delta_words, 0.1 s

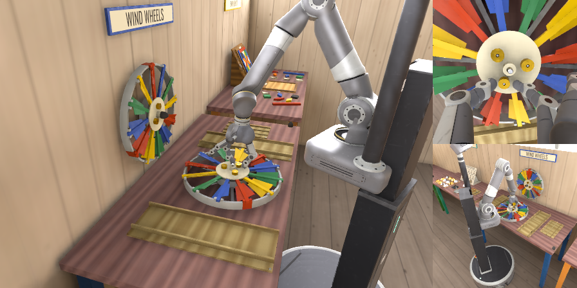R 106 637 1089, -2 100 1, -86 -2 51, 32, tips 0 -29 176, 30 122 159, 0 27 178, -30 123 159. Base. Camera 1520, 1 46 89, 100 -2 0

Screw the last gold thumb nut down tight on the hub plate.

R down 1 ccw 18 close 8t500504500i500502497m500496500r500502498 B500500500
